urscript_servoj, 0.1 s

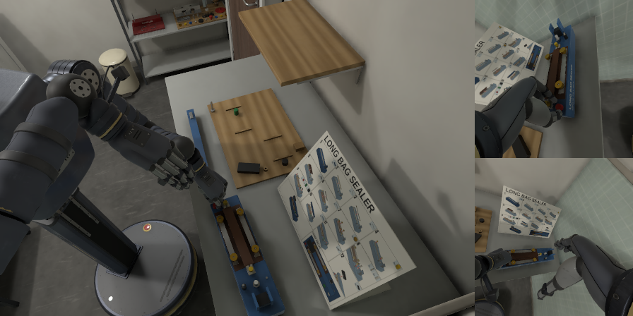R joints 116 15 -82 111 81 -98 94, 440 29 439, 0 0 -100, 100 0 0, 96, tips 15 -12 123, 21 106 124, 4 106 125, -13 107 122, -28 104 102. L joints 6 18 -19 122 18 -84 7, 457 136 93, 0 0 -100, -92 39 0, 9, tips 15 -31 124, 16 -64 126, 6 -45 64, -10 -42 57, -22 -41 51. Torso joints 809. Camera 728 -245 931, -24 55 -80, 95 30 -8
servoj([2.0170, 0.2704, -1.4356, 1.9310, 1.4182, -1.7125, 1.6370]) # right
rq_move(0) # right
set_thumb([0.015, -0.012, 0.123]) # right
set_index([0.021, 0.106, 0.124]) # right
set_middle([0.004, 0.106, 0.125]) # right
set_ring([-0.013, 0.107, 0.122]) # right
set_little([-0.028, 0.104, 0.102]) # right
servoj([0.1130, 0.3204, -0.3402, 2.1329, 0.3148, -1.4612, 0.1160]) # left
rq_move(232) # left
set_thumb([0.015, -0.031, 0.124]) # left
set_index([0.016, -0.064, 0.126]) # left
set_middle([0.006, -0.045, 0.064]) # left
set_ring([-0.010, -0.042, 0.057]) # left
set_little([-0.022, -0.041, 0.051]) # left
set_torso([0.809])

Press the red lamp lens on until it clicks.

servoj([0.1219, 0.3192, -0.3392, 2.1341, 0.3189, -1.4716, 0.1169]) # left
rq_move(230) # left
set_thumb([0.015, -0.029, 0.124]) # left
set_index([0.015, -0.064, 0.126]) # left
set_middle([0.006, -0.044, 0.071]) # left
set_ring([-0.010, -0.039, 0.062]) # left
set_little([-0.022, -0.040, 0.055]) # left
